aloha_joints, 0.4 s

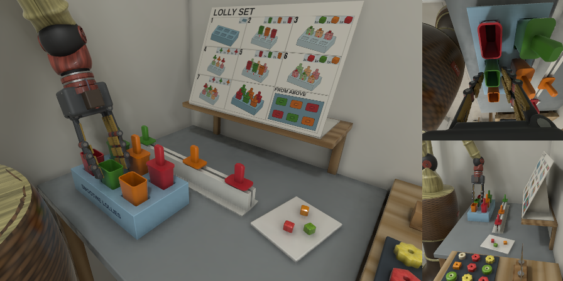R joints -21 -15 60 109 -30 39 142, 350 34 105, -2 -34 -94, 100 -9 1, 47. Torso joints 244. Camera 74 -431 394, 75 51 -42, 57 -82 1
[-0.372, -0.267, 1.051, 1.902, -0.516, 0.673, 2.476, 0.35, 0.244]

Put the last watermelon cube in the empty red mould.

[-0.351, -0.375, 0.987, 1.949, -0.450, 0.767, 2.365, 0.20, 0.246]
